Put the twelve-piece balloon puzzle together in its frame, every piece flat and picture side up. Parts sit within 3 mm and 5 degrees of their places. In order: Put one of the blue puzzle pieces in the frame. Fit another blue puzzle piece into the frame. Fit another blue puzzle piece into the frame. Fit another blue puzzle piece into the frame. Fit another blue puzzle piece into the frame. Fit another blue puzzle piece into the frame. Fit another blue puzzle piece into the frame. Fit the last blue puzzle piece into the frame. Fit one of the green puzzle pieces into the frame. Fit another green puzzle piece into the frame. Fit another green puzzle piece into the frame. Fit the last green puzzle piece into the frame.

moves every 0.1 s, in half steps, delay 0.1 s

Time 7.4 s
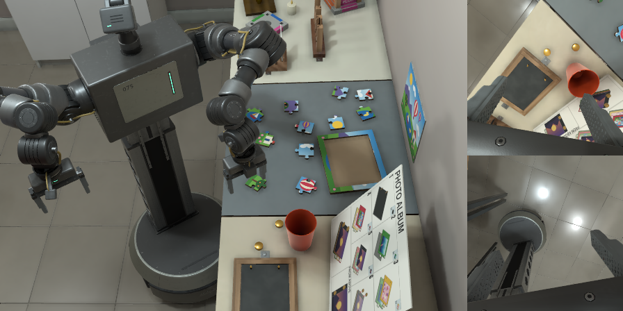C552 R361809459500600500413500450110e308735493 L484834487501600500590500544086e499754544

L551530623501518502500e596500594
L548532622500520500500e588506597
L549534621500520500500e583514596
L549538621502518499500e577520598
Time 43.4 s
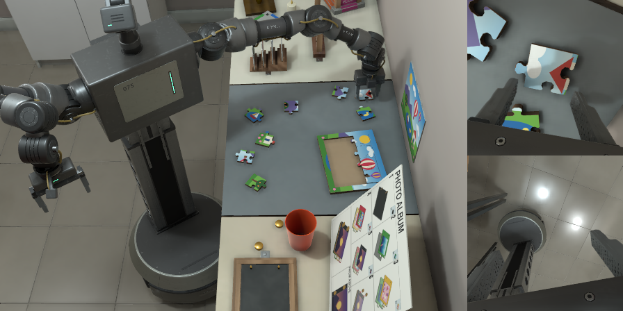C552 R362808459500600500413500450110e308735493 L599916647500600499600500507067e543816644

L500512500502498499500
L500516500
L500516500
L500510500
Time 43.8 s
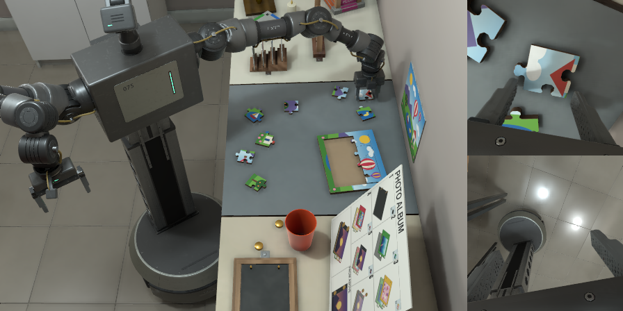C552 R362808459500600500413500450110e308735493 L599919647500600500600500508067e543817644

L500506500501500502484
L500500500
hold
hold
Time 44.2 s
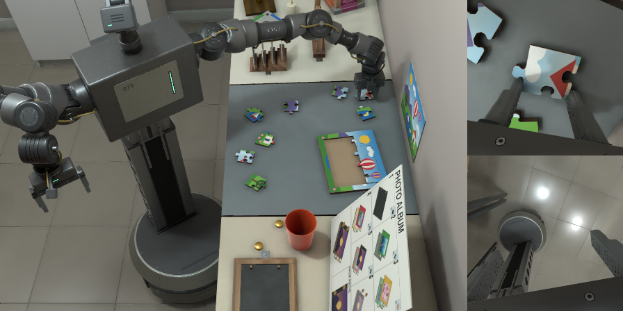C552 R362808459500600500413500450110e308735493 L599920647500600500600500508056e544819642

hold
L500494500500500500493
L499486498500500500504
L499482496500504500500
L498484489500510500500
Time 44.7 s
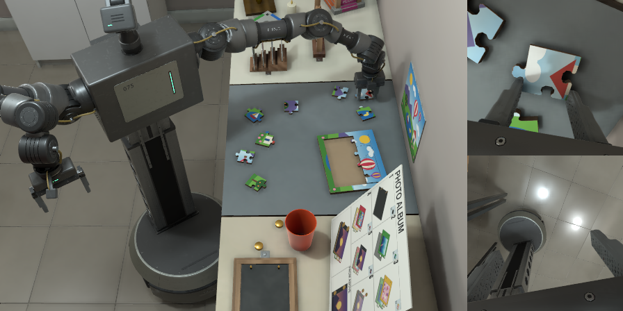C552 R362808459500600500413500450110e308735493 L599919647500600500600500508055e544818643

L494486473500526500500
L489486456500542500500
L484486434500562500500
L481486419500576500500
